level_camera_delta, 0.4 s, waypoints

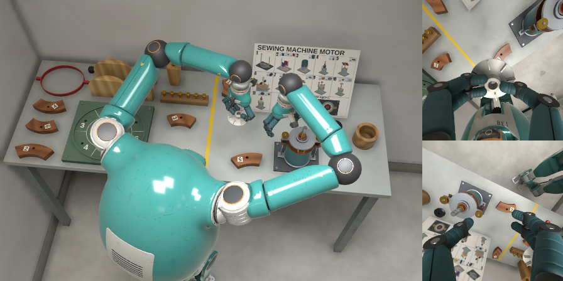R 229 1360 894, 0 100 -1, -93 0 -37, 67, tips 0 -43 146, 12 41 147, -12 41 147. L 84 1375 961, 1 100 0, 70 -1 -71, 18, tips 0 19 129, 12 -15 131, -12 -16 131. Base. Camera 1668, -1 85 53, 100 1 0

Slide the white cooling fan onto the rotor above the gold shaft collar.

R500500501500500500499t500500500i500500500m500500500 L500501500500500500486t500494498i500506497m500506497 B506443534
